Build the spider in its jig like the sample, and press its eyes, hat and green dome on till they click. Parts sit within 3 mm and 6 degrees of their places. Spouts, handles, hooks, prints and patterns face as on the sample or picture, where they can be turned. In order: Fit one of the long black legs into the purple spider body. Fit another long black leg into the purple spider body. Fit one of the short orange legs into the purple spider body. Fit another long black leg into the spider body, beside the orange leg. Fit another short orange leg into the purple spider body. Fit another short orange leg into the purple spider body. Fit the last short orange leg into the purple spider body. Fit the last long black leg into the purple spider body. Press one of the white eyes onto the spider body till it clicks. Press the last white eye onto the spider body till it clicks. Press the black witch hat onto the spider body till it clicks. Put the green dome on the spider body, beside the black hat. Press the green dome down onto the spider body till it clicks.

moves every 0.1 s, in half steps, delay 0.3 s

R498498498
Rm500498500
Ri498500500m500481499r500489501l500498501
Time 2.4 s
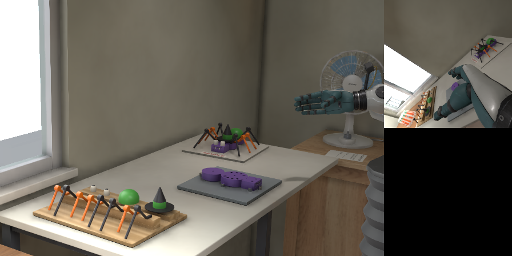C514 R594600730417513446446508584096t515488623i521606624m504606625r487607622l472604602e715619708

Ri496500500m500456485r500458494l502476507
Ri495500500m502444462r502436467l506446496
R499496496m502458456r503448447l507438468
Ri498500500m502481468r502475456l504461454
Rl502488462
Rm500499494l500500484
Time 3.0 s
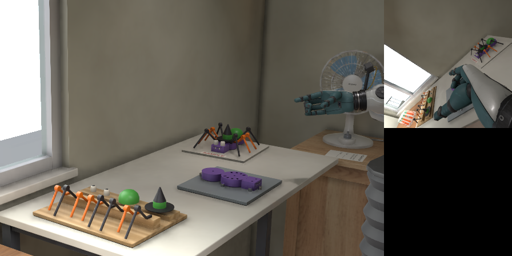C514 R594601730417513445446508584076t515488623i517605624m505553600r488551604l476564606e715620707

Rm500500495r500501495l501500495
B500502501
B502509503
Rl500501499 B503518505
B505527508
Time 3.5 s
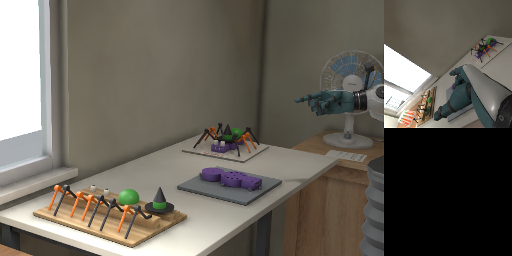C514 R594600730417513445446508584072t515488623i516605624m506543575r490539568l479538561e715619708

B506536511
B507543514
B508550516
B510557518
B510561519
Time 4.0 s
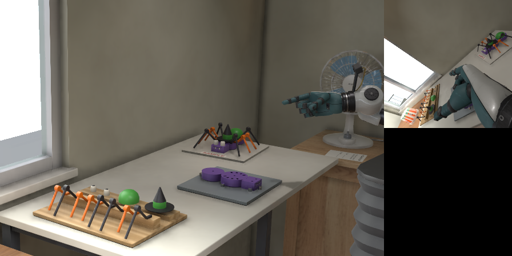C514 R580600719419513443444508582072t515488623i516605624m506543574r490540566l479539560e704620702

B511566521
B511568521
B511569522
B511569522
B511568521
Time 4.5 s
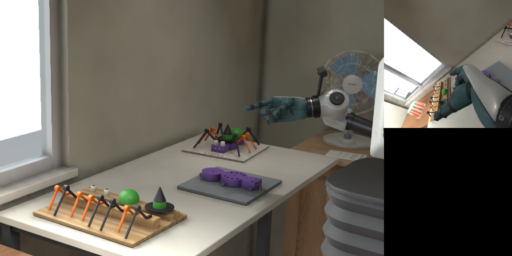C514 R549601692423513437438508578072t515488623i516605624m506543574r490540566l479539560e676619684

B510565520
B510563520
B510559519
B509553517
B507547515
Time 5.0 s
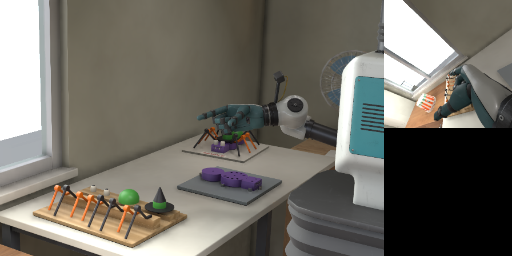C514 R516601659428513432432508573072t515488623i516605624m506543574r490540566l479539560e643619661

B506538512
B505530509
B504521507
B502513504
hold
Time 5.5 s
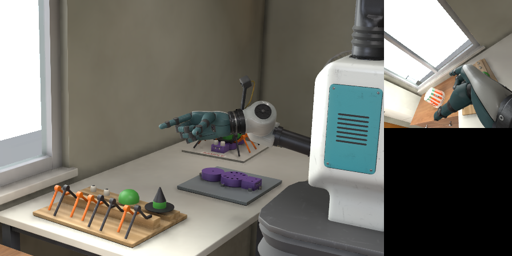C514 R494600633432513428428508569072t515488623i516605624m506543574r490540566l479539560e620619641

hold
hold
hold
R495496493
hold
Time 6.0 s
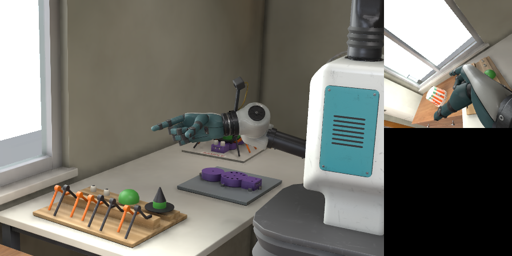C514 R491601629433513427427508568072t515488623i516605624m506543574r490540566l479539560e615619637

hold
hold
hold
hold
R499496496
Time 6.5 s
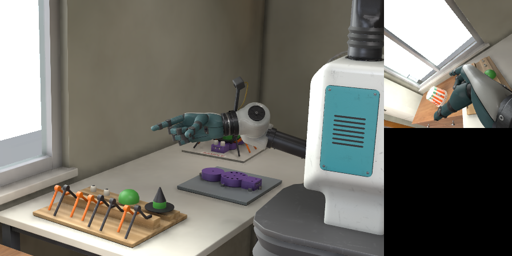C514 R491600629433513427427508568072t515488623i516605624m506543574r490540566l479539560e615619637

R499494496496500501500
R499490496494500501500
R500486498490500499500
R502482498488500500500
R502480498484502500500
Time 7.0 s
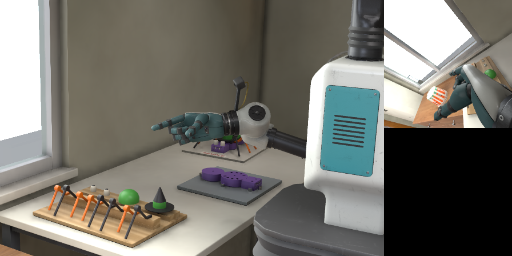C514 R491600629433511427427509568072t515488623i516605624m506543574r490540566l479539560e615619637

R502478498480502501500
R502476498478500499500
R504472499476500499500
R504468499472500500500
R506466499467500498500
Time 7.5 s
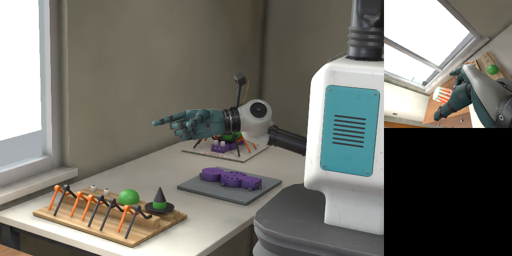C514 R492595629432501426428518567072t515488623i516605624m506543574r490540566l479539560e615618638

R506464499466500498500
R506464499462500499500
R506462499459500497500
R506460501457500496500
R506458501453498496500
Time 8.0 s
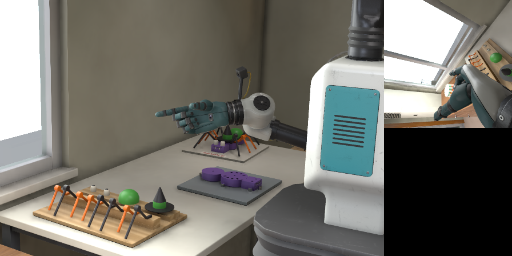C514 R494587630432482429428537559072t515488623i516605624m506543574r490540566l479539560e617615641

R506460503449498495500
R506458503447498495500
R506458503447496493500
R504458503445496493500
R504460501442494491500
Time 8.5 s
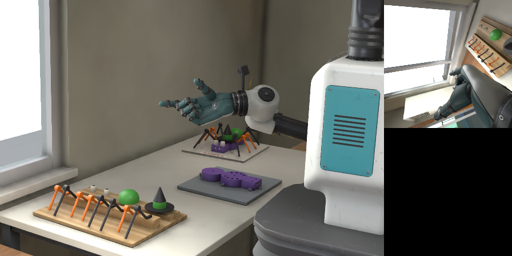C514 R496576632431458441430560538072t515488623i516605624m506543574r490540566l479539560e619610644

R504462501438494490500
R504464503436494488500
R504466501434494486500
R502468500431492485500
R502472500429492483500
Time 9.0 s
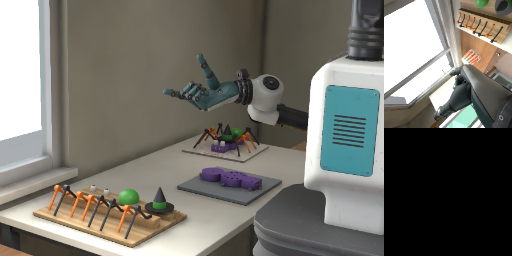C514 R498566634429438465435576499072t515488623i516605624m506543574r490540566l479539560e621604647

R500474498429492483500
R499478496429490481500
R499480494427490479500
R499484492424490478500
R498486488424490476500
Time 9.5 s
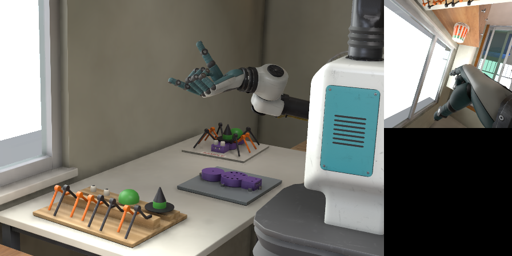C514 R499559636421438499447568450072t515488623i516605624m506543574r490540566l479539560e623596651

R497486490420492476500
R496480497408498478500
R496474513399508483500
R494480531395518487500
R495496541400524489500
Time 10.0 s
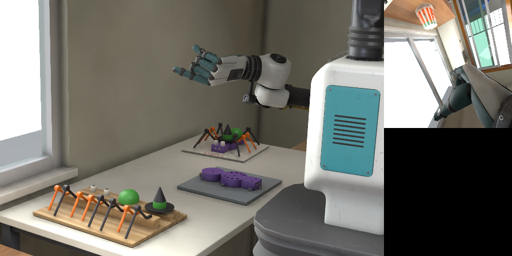C514 R499557636410466527463528411072t515488623i516605624m506543574r490540566l479539560e625587655

R498512545403526486500e496522497
R498524547407528486500e493532491
R501530552414532487500e487544490
R503536552420534488500e480552486
R503544542422532488500e474556483
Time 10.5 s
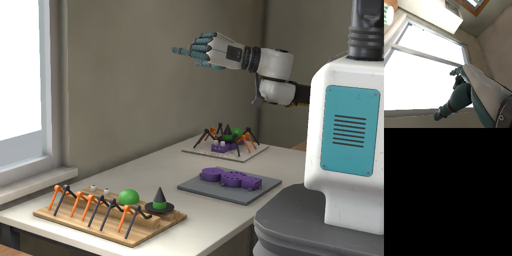C514 R499558647416515552447456427072t515488623i516605624m506543574r490540566l479539560e625585655

R503552526426526485500e470556484
R503560510427522481500
R503566494431518479500
R500568484433516479500
R494564485441514483500
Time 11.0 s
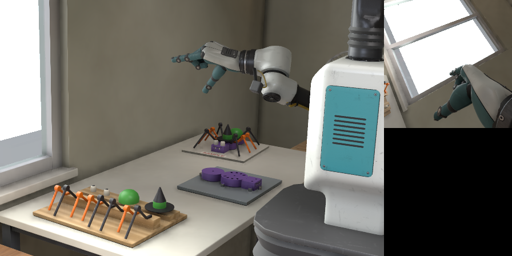C514 R502571657433560544429432486072t515488623i516605624m506543574r490540566l479539560e620598652

R485554490453514492500
R481548492463512497500
R478544489466510498500
R478544483465510496500
R477540475465508496500
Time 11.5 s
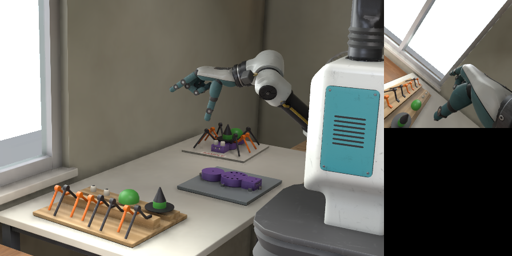C514 R501589654446583514422445528072t515488623i516605624m506543574r490540566l479539560e608614644

R476538469467506496500
R475536465469504496500
R475534463469502496500
R474532459469500496500
R474528457471498494500
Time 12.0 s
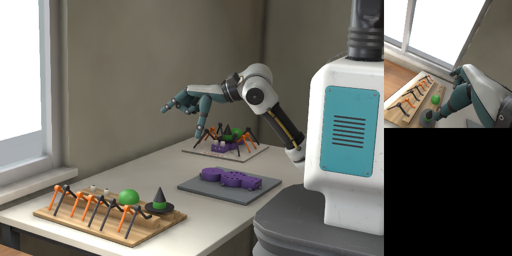C514 R496600648449585491423458548072t515488623i516605624m506543574r490540566l479539560e593628630

R474524455473498493500
R476520453475498495500
R478518452477498495500
R480514454479496495500
R480510454479496497500
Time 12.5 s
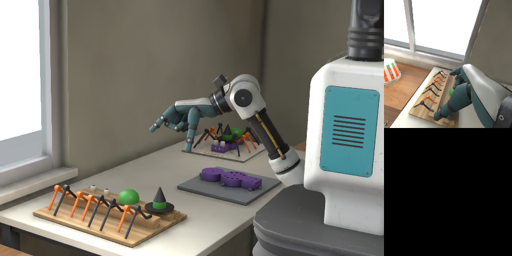C514 R489608637452582469421476557072t515488623i516605624m506543574r490540566l479539560e581634616

R482508456481496496500
R484506458483496496500
R485504462485496496500
R487502465485496496500
R490500467488496498500
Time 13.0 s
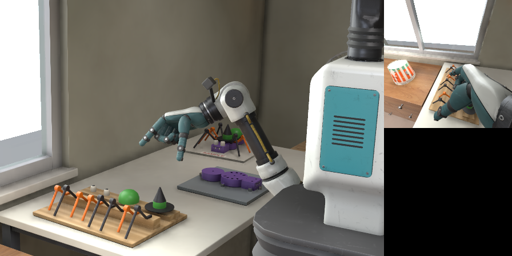C514 R485612625457577453419489557072t515488623i516605624m506543574r490540566l479539560e572636604

R492498471490496497500
R493498475492496499500
R493498481494498499500
R496500482496498499500
R496498488
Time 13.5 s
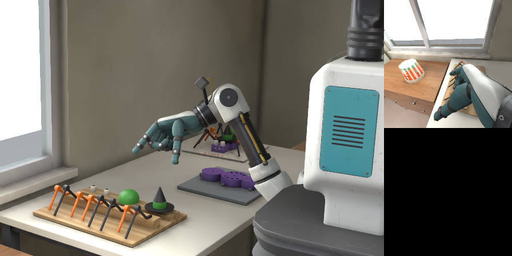C514 R482612617460572443417498555072t515488623i516605624m506543574r490540566l479539560e566636597

hold
R499496496
hold
hold
hold
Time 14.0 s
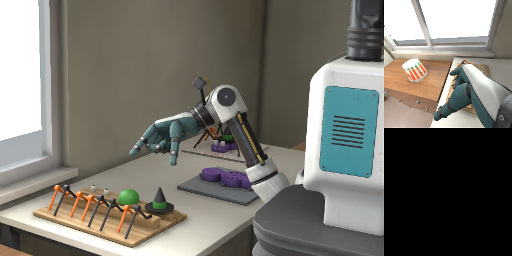C514 R481613615462571441416500554072t515488623i516605624m506543574r490540566l479539560e564636594

hold
R501496494
R501494494
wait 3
R493492505t500508502i500493502
R483488512498500500500t500512501i500489501
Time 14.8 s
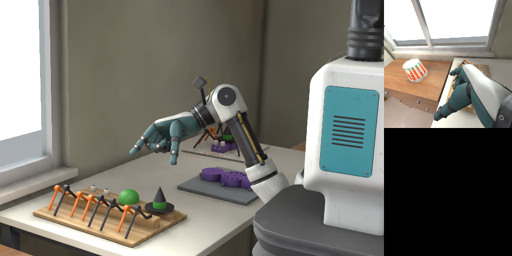C514 R481612614462571441416500554072t515488623i516605624m506543574r490540566l479539560e563636593

R473490522t500511501i500488501
R469500524t500511500i500488500
R471516522t500511500i500488500
R480528515t500512500i500488500
R487538510500500500500t500511500i500488500
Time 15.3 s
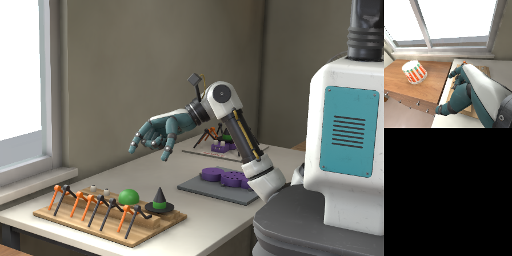C514 R477611618462570440416500554054t515499625i516593625m506543574r490540566l479539560e562634597

R493542505t500510500i500488500
R494544503t500510500i500488500
R496544501t500509500i500488500
R496544501t499509500i499495500
R498544500t500510500i500495500
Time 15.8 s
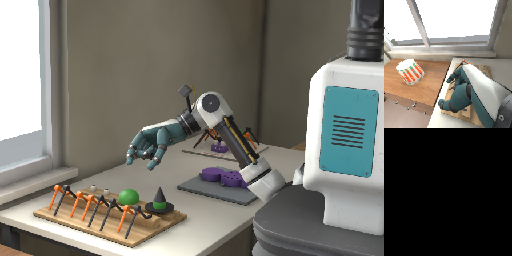C514 R473620621462570440416500554028t515516625i516574626m506543574r490540566l479539560e564635600

R498546498t500503499i500495499r500500499
R500546498t500504500i500497500r500500499
R500544498t500503499i500496499
R500540498t501508498i501494498m500500498r500500498l500500498
R500534498t500501500i500498500m500501500r500500501l501500500
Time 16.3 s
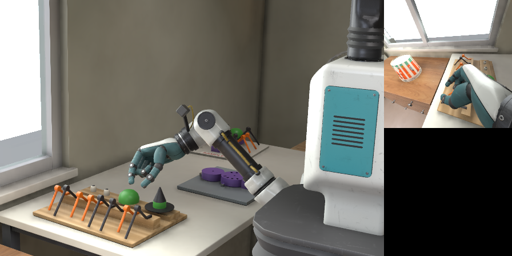C514 R472632622462570440416501554011t515527624i516564625m506543574r490540566l479539560e568637598

R501528496t500504499i500496499m500500499r500500499l500500499
R501514496t499498501i499502501m500500501r500500501l500500501
Rt500498501i499504501m500500501
hold
hold
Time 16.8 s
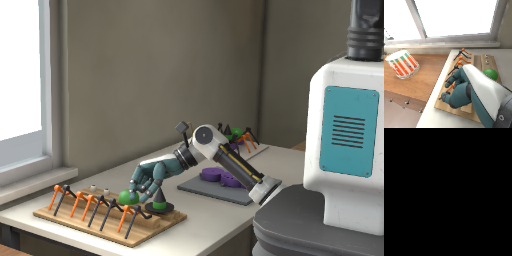C514 R472642622462570440416500554004t515532623i516559624m506544573r490540565l479539559e572639596

R500508500
R500518500
R502522500
R502518498502500500500
R502510498
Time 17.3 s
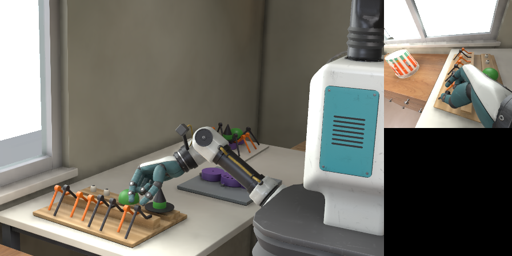C514 R472644622462570440416500554009t515530625i515563626m506544574r490540566l478539559e573639596

hold
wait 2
R500498498t500506500i501494500
R500500498
Rt500506500i501494500
Rt500506500i501494500
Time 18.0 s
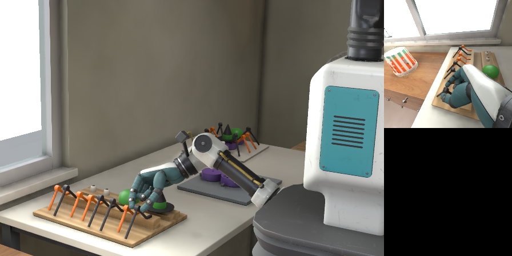C514 R472647622462571440416500554009t515530625i515563626m506544574r490540566l478539559e574639595

Rt500504498i500495498
R499494496t500508497i501491496m500500497r500501498l501500498
R499482496t501512495i502488495r500500497
R500466498i502489496m500500497l501501497
R502450502500502500500m500500497r500500497
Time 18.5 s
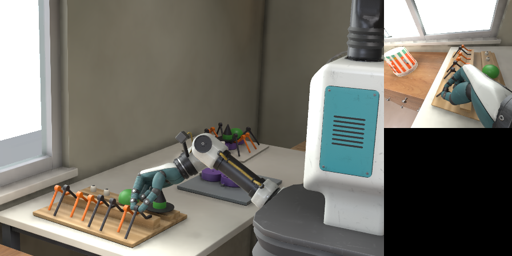C514 R472647622462571440416500554001t515535625i516558627m506544574r490540566l478539559e574639595

R507438511500506500500m500500497r500500497l501500498
R521428536500520500500m500500497l500500498
R536426562500536500500m500500497r500500497l500500498
R552438586500550500500
R559458597500558500500t501511497m500500497r500501497l500501498
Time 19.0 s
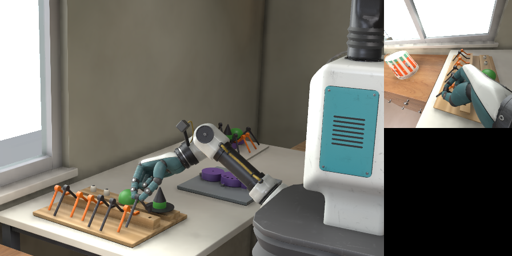C514 R472639623461571441417500556000t515535624i516557625m506544570r490540562l479540556e572639597

R562476603500562500500
R560486603500562502500m500500497r500501498l500501498
R560494605500564500500
R560498607500564500500
R558498607500564500500m500501498r500501499l500501499
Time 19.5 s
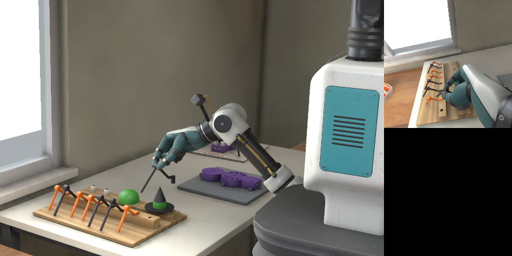C514 R484626646440571463448501585001t515535624i516557625m506544566r490541558l478541553e582638607

R556500606502564500500
R556500608502566500500
R556500608502566500500r499501499
R556500606500566500500
R554498608500566500500
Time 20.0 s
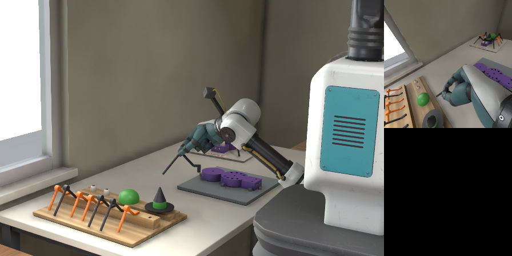C514 R499625675428570499500501600001t515535624i516557625m506545563r490542556l478542551e592636616

R554500608500566498500
R555500612502566498500
R553502610502566498500
R552504608502564500500
R549514600500562500500
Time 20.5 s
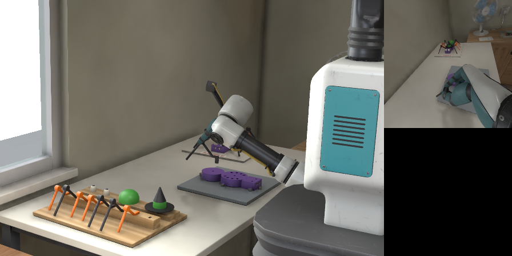C514 R513625704439570538554501584001t515535624i516557625m506545562r490542556l478542551e588631625

R544522593500556500500
R536534578500548498500
R530546561500538498500
R522554542500528500500
R513552523500516500500
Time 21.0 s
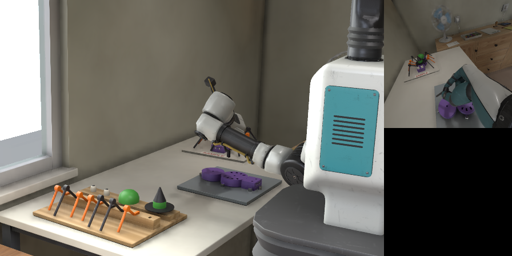C514 R527628732467569564589501545001t515535624i516557625m506545562r490542556l478542551e573620635

R507540507
R504520498500502500500
hold
hold
R500502498498504500500t502511496r500501500
